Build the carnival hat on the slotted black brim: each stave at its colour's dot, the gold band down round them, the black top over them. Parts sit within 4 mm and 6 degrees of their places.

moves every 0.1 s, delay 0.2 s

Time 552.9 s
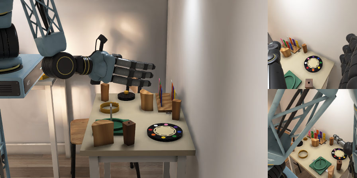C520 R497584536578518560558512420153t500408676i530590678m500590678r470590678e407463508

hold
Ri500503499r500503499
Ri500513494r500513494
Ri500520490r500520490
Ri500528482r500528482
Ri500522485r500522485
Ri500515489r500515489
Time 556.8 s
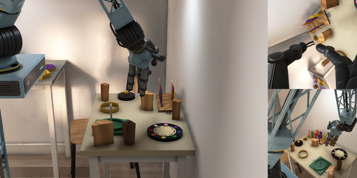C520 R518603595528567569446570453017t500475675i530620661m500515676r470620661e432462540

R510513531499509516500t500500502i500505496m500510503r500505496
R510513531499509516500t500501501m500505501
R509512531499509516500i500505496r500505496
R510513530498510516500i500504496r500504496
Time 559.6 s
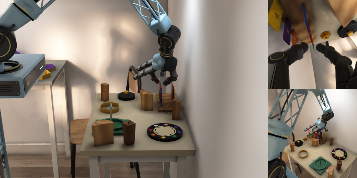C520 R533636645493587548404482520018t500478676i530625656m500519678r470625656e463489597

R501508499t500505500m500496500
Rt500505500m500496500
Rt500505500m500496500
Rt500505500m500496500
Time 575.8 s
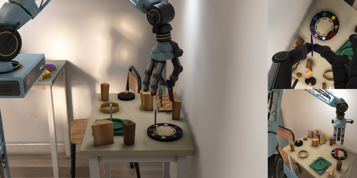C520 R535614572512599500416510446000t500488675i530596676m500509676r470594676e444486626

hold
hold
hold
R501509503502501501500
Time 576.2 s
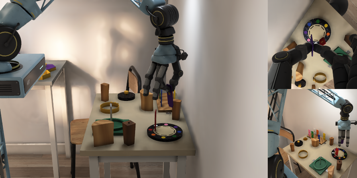C520 R535614568510600498419507442000t500488675i530596676m500509676r470594676e446487625

R502519506504501501500
R504530505504501501500e517515497
R504535503t500508496i500499500m500489496
R503538503
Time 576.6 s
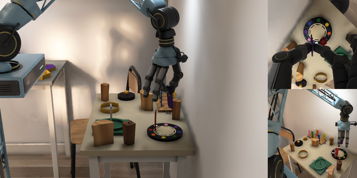C520 R536619569509600501418508443000t500488675i530596676m500509676r470594676e450490624

R503538503
R503531502
R502521501
R501510500
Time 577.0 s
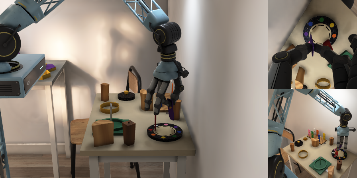C520 R537635570508600502418508443000t500489674i530595676m500510677r470594676e457498624

hold
hold
hold
R499500500
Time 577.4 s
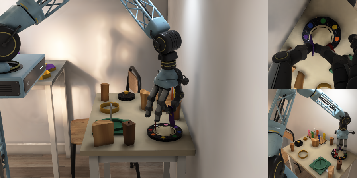C520 R537639570508600502418508443000t500489674i530595676m500510677r470594676e458499624

R498502500
R498503500
R499504500
R500504500
R500503500
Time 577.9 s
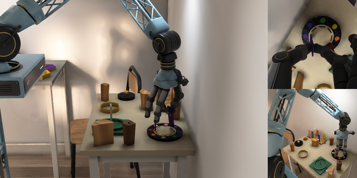C520 R537640570508600502418508443000t500489674i530595676m500510677r470594676e458499623

R501503500
R501505500
R501505500e502506503
hold
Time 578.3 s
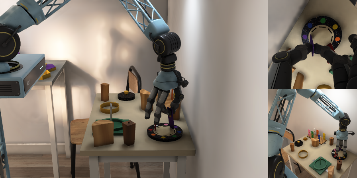C520 R537641571508600502418508443000t500489674i530595676m500510677r470594676e459500623

hold
hold
hold
R502501502t500506497i500499500m500490496
R505502503t500505498m500492497
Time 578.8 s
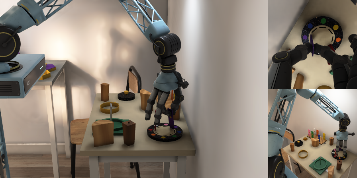C520 R537642571508600502418508443000t500489674i530595676m500510677r470594676e459502624

R507502504t500504499m500494498
R506501504t500504499m500495499
R504500503t500503499i500502500m500496499r500501500
Ri500503499r500503499
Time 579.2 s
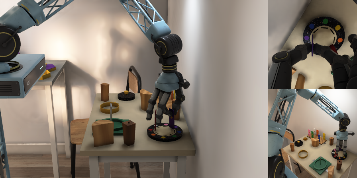C520 R539643572508600502418508443000t500488675i530594676m500510677r470594676e460503625

Ri500504498m500496499r500504498
Ri500504498r500504498
Ri500505498m500497499r500505498
Rt500501499i500501500m500498499r500501500
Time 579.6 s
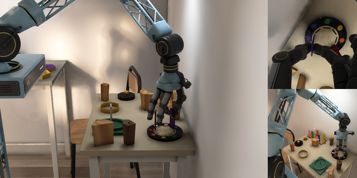C520 R540643572508600502418508443000t500488675i530597675m500510678r470597675e460503625

R500499500t500499500i500497501m500499500r500497501
Rm500501500
hold
Rt500499500m500501500
Rm500501500
